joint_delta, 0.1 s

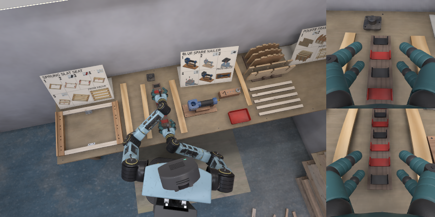R joints 24 9 -72 120 -18 -88 145, 400 85 104, 75 25 -61, 32 -95 0, 57, tips 19 -37 131, 19 37 131, -19 37 131, -19 -37 131. L joints 32 15 -40 93 -13 -78 147, 638 165 107, 77 26 -58, 32 -95 0, 58, tips 19 37 131, 19 -37 131, -19 -37 131, -19 37 131. Torso joints 705. Base. Camera 77 79 1400, 32 3 -95, 11 -99 1

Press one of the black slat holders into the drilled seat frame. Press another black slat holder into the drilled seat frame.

R488504490479483522518501t500500500i500500500m500500500r500500500 L489505492483495528514501t500499500i500500500m500500500r500500500 B500500500
